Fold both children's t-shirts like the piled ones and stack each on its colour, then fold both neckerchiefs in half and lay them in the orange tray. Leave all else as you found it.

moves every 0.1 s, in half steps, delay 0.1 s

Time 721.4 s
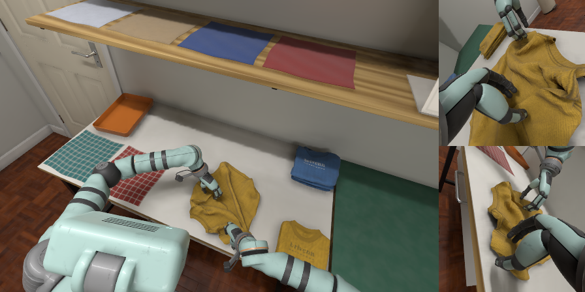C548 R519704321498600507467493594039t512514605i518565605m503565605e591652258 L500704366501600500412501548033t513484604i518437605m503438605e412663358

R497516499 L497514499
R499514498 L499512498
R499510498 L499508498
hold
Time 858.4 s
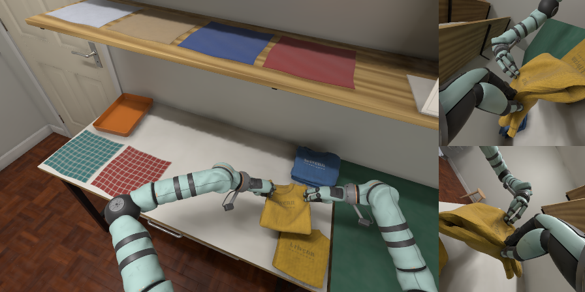C548 R583668343457586527412453509000t512529606i518542605m504543607e637666265 L550667346547586518412547509001t512471605i518457606m502457607e440647318

hold
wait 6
R510498479500504500500 L512498485500504500500
R519500464500510500500 L522500476500510500500
R523502459500510500500 L526500471500512500500
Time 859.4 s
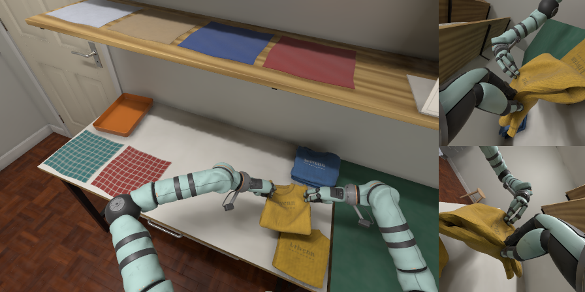C548 R583668341457586528412453510000t512529606i518542605m504543607e638667263 L551668345548586517412547510001t512471605i518457606m502457607e441648318

R523502459500510500500 L528500470500510500500
R523502459500510500500 L526502471500510500500
R521502460500510500500 L525500472500510500500
R521502460498510501500 L525500472500510500500
